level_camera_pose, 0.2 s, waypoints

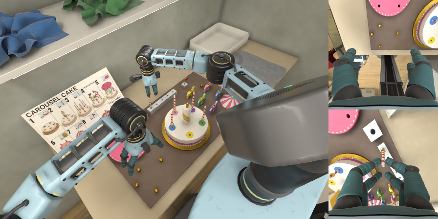R -104 649 622, 0 100 0, -25 0 97, 7, tips 18 -11 131, 19 12 131, -19 11 131, -19 -11 131. L -103 545 238, 0 100 0, 72 0 69, 112, tips 19 66 131, 19 -66 131, -19 -66 131, -19 66 131. Base. Camera 1664, -5 79 61, 100 6 0
R474662405500600500475500597007t500500500i500500500m500500500r500500500 L474636310500600500572500569112t500500500i500500500m500500500r500500500 B500500500

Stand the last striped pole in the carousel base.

R474662405500600500475500597000t500505500i500496500m500494500r500506500
